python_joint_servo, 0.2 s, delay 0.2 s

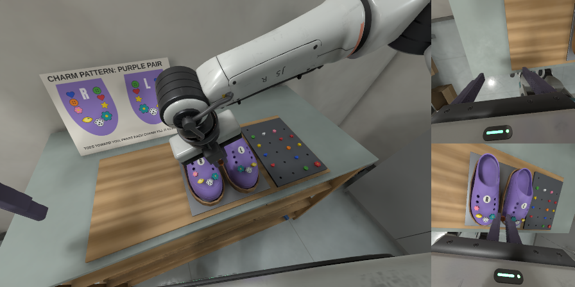R joints 113 10 -107 112 -86 87 83, 394 -51 974, 26 -24 -94, 22 -93 30, 14. L joints 107 94 -85 135 -75 106 -124, 271 369 1022, 0 0 -100, 22 -98 0, 110. Torso joints 368. Base. Head -7 49. Camera 147 -9 1334, 65 -8 -76, -12 -99 0
right.servo_j([1.980, 0.169, -1.864, 1.948, -1.492, 1.510, 1.452])
right.gripper.move(0.014)
left.servo_j([1.867, 1.634, -1.490, 2.359, -1.313, 1.848, -2.158])
left.gripper.move(0.110)
torso.move(0.368)
base.move(0.000, 0.000, 0.000)
head.move(-0.122, 0.859)

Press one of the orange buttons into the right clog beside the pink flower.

right.servo_j([1.948, -0.150, -1.856, 1.683, -1.498, 1.570, 1.487])
right.gripper.move(0.012)
left.servo_j([1.867, 1.634, -1.490, 2.359, -1.311, 1.847, -2.158])
head.move(-0.123, 0.859)
